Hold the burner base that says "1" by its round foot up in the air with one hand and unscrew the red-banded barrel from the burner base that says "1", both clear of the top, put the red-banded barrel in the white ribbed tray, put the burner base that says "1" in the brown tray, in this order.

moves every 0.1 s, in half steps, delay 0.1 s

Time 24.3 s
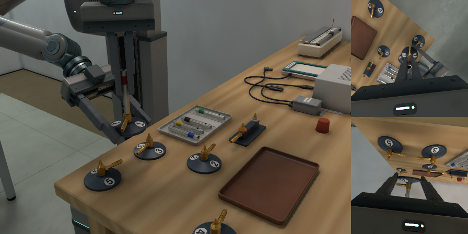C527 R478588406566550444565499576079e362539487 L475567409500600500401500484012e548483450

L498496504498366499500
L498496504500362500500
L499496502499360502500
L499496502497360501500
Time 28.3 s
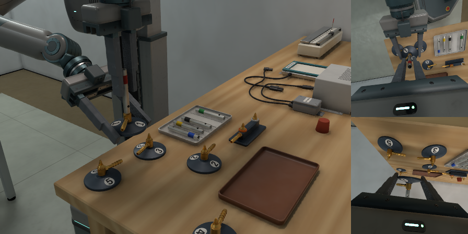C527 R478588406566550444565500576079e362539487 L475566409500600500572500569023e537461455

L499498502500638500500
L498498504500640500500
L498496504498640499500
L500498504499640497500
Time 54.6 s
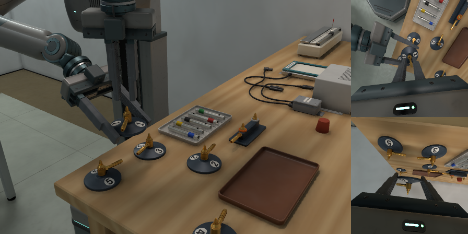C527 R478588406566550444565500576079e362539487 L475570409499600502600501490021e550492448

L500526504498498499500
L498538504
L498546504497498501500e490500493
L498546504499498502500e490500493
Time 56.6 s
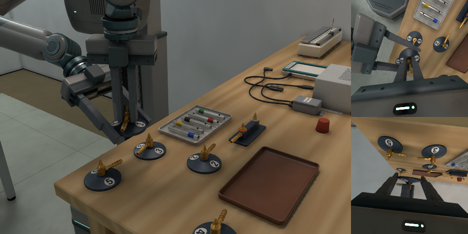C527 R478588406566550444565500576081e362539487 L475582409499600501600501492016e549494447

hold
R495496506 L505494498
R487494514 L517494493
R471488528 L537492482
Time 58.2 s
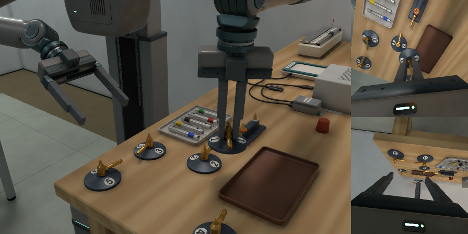C527 R461583421566550444565500576112e340540494 L530585396499600500600501492016e574518468

L592542489
L571558490
L558566490e505500504
L543562494
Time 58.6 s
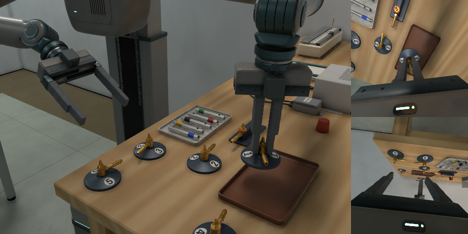C527 R461583421566550444565500576112e340540494 L545594393499600500600501492016e576525473

L530546497
L516526499
L508510502
hold
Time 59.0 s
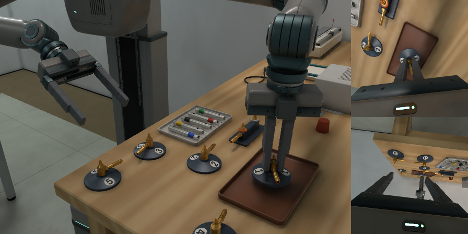C527 R461583421566550444565500576112e340540494 L550602392499600500600501492016e577525473

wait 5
L499494502
hold
hold
L498498504
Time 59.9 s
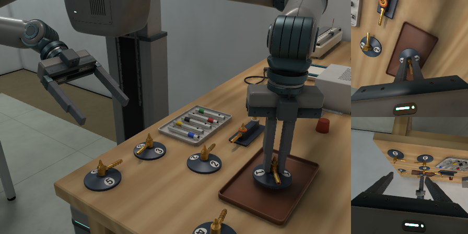C527 R461583421566550444565500576112e340540494 L551603392500600500600500492016e577525473

L498502504
L498510504
L498514504
L498512504
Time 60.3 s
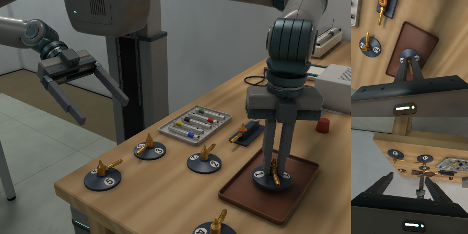C527 R461583421566550444565500576112e340540494 L550604392500600500600500492016e576525473

L498508504
hold
hold
hold
L500500504500500500528
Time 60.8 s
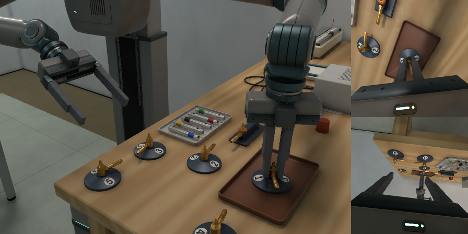C527 R461583421566550444565500576112e340540494 L550606392500600500600500492016e576525473

hold
hold
hold
hold
hold
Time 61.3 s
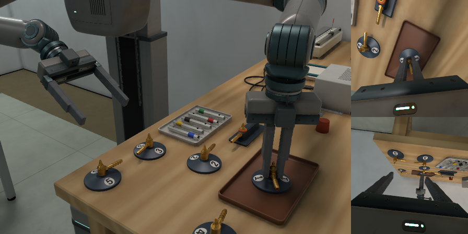C527 R461583421566550444565500576112e340540494 L550606392500600499600500492018e576525473

L499496502
R498496504
L498490504
L500482504
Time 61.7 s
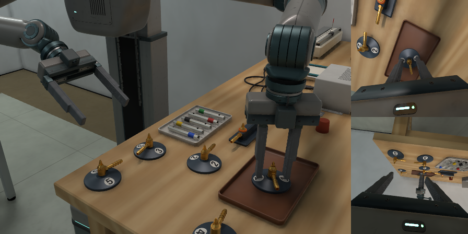C527 R461583421566550444565500576112e340540494 L550606392500600500600500492044e576524472

L498466504
L498446504
L497426507
L492412512
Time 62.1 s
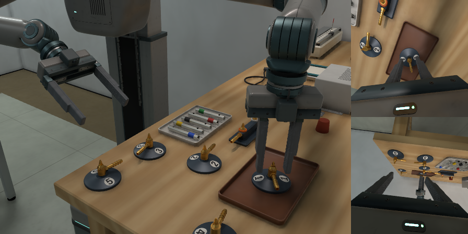C527 R461583421566550444565500576112e340540494 L550602392500600499600500492044e577525473

L482404518
L474398527
L467396531
L466398535
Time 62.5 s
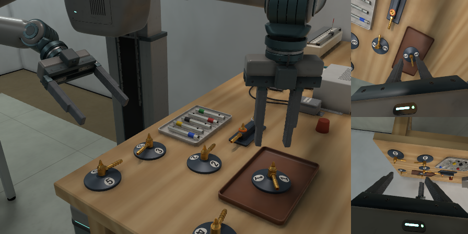C527 R461583421566550444565500576112e340540494 L548586394500600499600500492044e577527475

L470412530
L477434525
L485460517
L493480510
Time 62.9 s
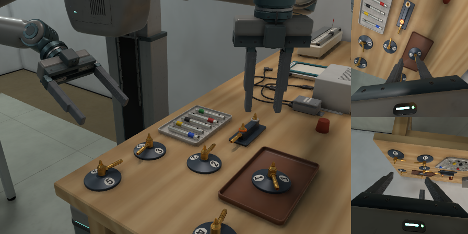C527 R461583421566550444565500576112e340540494 L543571399500600499600500492044e577526474

hold
hold
hold
hold
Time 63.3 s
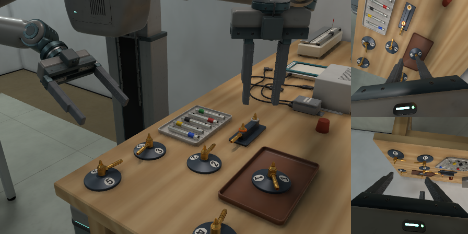C527 R461583421566550444565500576112e340540494 L542569400500600500600500492044e577526474

hold
hold
hold
hold
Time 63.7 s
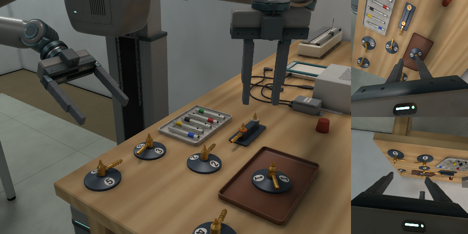C527 R461583421566550444565500576112e340540494 L542569400500600500600500492044e577526474

hold
hold
hold
hold
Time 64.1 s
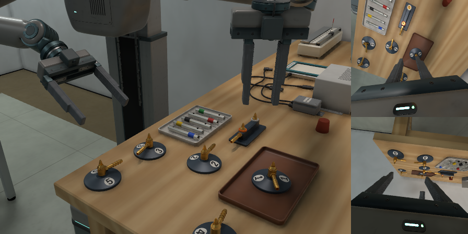C527 R461583421566550444565500576112e340540494 L542569400500600500600500492044e577526474

done
